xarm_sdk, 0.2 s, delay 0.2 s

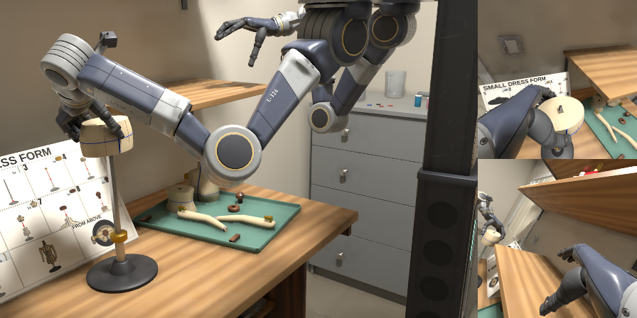R 484 -96 465, 38 55 -74, 57 50 66, 96, tips 15 -12 123, 21 106 124, 4 106 125, -13 107 122, -28 104 102. L 500 397 338, -6 -59 -80, -99 11 0, 76, tips 15 -5 124, 21 -95 125, 4 -96 125, -12 -92 122, -28 -92 108. Base. Camera -227 1043 560, 51 -81 -30, -85 -52 -3
right.set_servo_cartesian([483.9, -95.9, 465.1, 138.5, -7.0, 137.3])
right.set_gripper_position(850)
right.move_thumb(14.9, -12.0, 123.1)
right.move_index(21.1, 105.6, 124.2)
right.move_middle(4.0, 106.3, 125.3)
right.move_ring(-12.5, 106.7, 121.6)
right.move_little(-28.1, 104.4, 102.2)
left.set_servo_cartesian([500.0, 397.2, 338.0, -179.8, -36.7, -96.3])
left.set_gripper_position(673)
left.move_thumb(15.2, -4.8, 124.1)
left.move_index(20.7, -95.4, 125.3)
left.move_middle(4.0, -96.3, 124.9)
left.move_ring(-12.4, -91.9, 121.6)
left.move_little(-27.9, -91.8, 108.2)
base.move(0.0, 0.0, 0.0)

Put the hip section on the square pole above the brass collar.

right.set_servo_cartesian([483.8, -96.1, 465.2, 138.4, -7.1, 137.3])
left.set_servo_cartesian([499.0, 397.5, 259.2, -179.8, -36.6, -96.2])
left.set_gripper_position(543)
left.move_thumb(16.2, -24.8, 122.9)
left.move_index(21.0, -84.9, 126.3)
left.move_middle(3.9, -88.5, 124.9)
left.move_ring(-12.2, -89.1, 121.7)
